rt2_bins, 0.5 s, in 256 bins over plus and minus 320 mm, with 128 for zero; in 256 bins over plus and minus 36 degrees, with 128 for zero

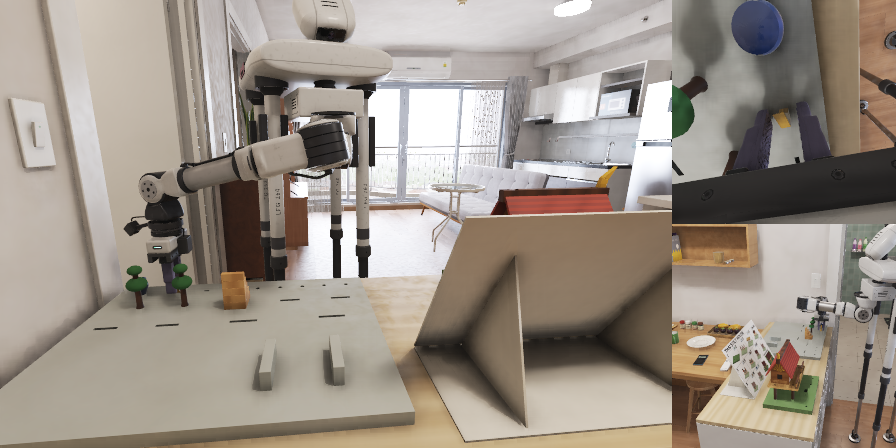R 398 -449 39, 0 1 -100, -96 27 0, 26. Base. Camera 1195 -348 344, -91 34 -23, 35 94 -1

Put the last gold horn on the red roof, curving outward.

0 128 128 128 128 128 128 255 128 128 128
